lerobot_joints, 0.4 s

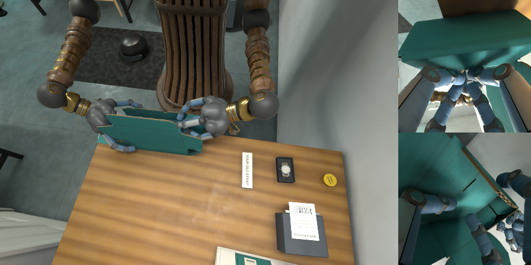R joints 54 21 -65 89 66 -87 -76, 622 -82 838, 0 75 -67, 0 67 75, 26, tips 0 -31 175, 81 -1 180, 0 15 179, -79 2 178. L joints 58 11 -52 98 68 -95 -130, 599 106 902, 9 -86 -51, 77 38 -51, 21, tips 0 21 179, 12 -1 175, -1 -20 179, -19 0 179. Torso joints 441. Base. Camera 881 235 1531, -38 -10 -92, -17 98 -4
{"right_j1.pos": 54.3, "right_j2.pos": 21.2, "right_j3.pos": -65.0, "right_j4.pos": 89.1, "right_j5.pos": 66.3, "right_j6.pos": -86.8, "right_j7.pos": -76.4, "right_grip.pos": 13, "right_thumb_x.pos": 0.0, "right_thumb_y.pos": -30.9, "right_thumb_z.pos": 175.5, "right_index_x.pos": 81.4, "right_index_y.pos": -1.1, "right_index_z.pos": 180.5, "right_middle_x.pos": 0.1, "right_middle_y.pos": 14.9, "right_middle_z.pos": 179.3, "right_ring_x.pos": -78.5, "right_ring_y.pos": 1.7, "right_ring_z.pos": 178.3, "left_j1.pos": 58.0, "left_j2.pos": 10.5, "left_j3.pos": -52.4, "left_j4.pos": 98.1, "left_j5.pos": 68.3, "left_j6.pos": -95.5, "left_j7.pos": -130.4, "left_grip.pos": 11, "left_thumb_x.pos": 0.0, "left_thumb_y.pos": 20.7, "left_thumb_z.pos": 178.9, "left_index_x.pos": 11.9, "left_index_y.pos": -0.5, "left_index_z.pos": 174.8, "left_middle_x.pos": -1.4, "left_middle_y.pos": -20.3, "left_middle_z.pos": 179.1, "left_ring_x.pos": -19.0, "left_ring_y.pos": -0.4, "left_ring_z.pos": 178.8, "t1.pos": 441.2, "forward.pos": 0.0, "left.pos": 0.0, "turn_left.pos": 0.0}

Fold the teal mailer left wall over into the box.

{"right_j1.pos": 54.3, "right_j2.pos": 20.8, "right_j3.pos": -64.8, "right_j4.pos": 88.0, "right_j5.pos": 66.8, "right_j6.pos": -86.4, "right_j7.pos": -77.4, "right_grip.pos": 27, "right_thumb_x.pos": 0.0, "right_thumb_y.pos": -58.3, "right_thumb_z.pos": 183.7, "right_index_x.pos": 74.3, "right_index_y.pos": -1.2, "right_index_z.pos": 180.7, "right_middle_x.pos": 0.1, "right_middle_y.pos": 15.5, "right_middle_z.pos": 179.3, "right_ring_x.pos": -73.0, "right_ring_y.pos": 1.7, "right_ring_z.pos": 178.2, "left_j1.pos": 61.5, "left_j2.pos": 12.8, "left_j3.pos": -54.5, "left_j4.pos": 105.2, "left_j5.pos": 60.4, "left_j6.pos": -100.7, "left_j7.pos": -125.4, "left_grip.pos": 42, "left_thumb_x.pos": 0.0, "left_thumb_y.pos": 54.0, "left_thumb_z.pos": 178.1, "left_index_x.pos": 76.4, "left_index_y.pos": 9.7, "left_index_z.pos": 175.0, "left_middle_x.pos": 0.0, "left_middle_y.pos": -48.4, "left_middle_z.pos": 178.6, "left_ring_x.pos": -48.4, "left_ring_y.pos": -0.3, "left_ring_z.pos": 178.7, "t1.pos": 440.5, "forward.pos": 0.1, "left.pos": 0.1, "turn_left.pos": 0.1}
